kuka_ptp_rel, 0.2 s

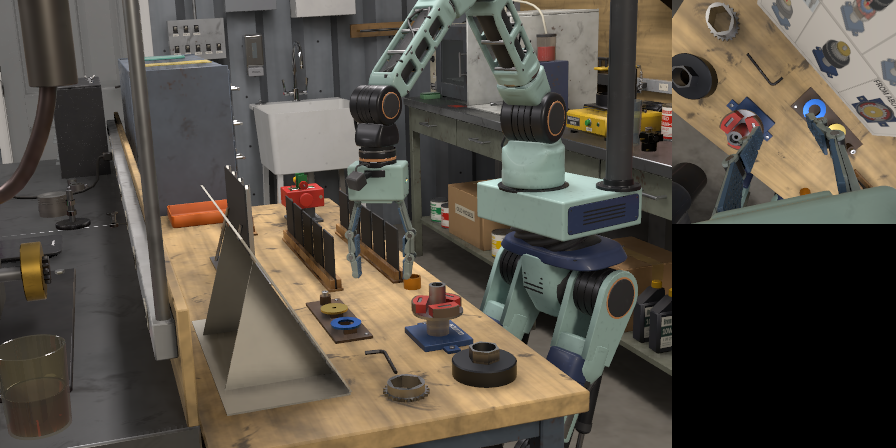R joints -19 32 -1 99 2 48 -30, 517 159 972, 1 2 -100, 73 -69 0, 76. Torso joints 392. Base. Camera 1286 1398 1419, -47 -85 -24, -87 49 -5

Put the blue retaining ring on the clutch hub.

PTP_REL {A1 2.21, A2 3.58, A3 -2.93, A4 -3.66, A5 2.21, A6 0.83, A7 5.97}
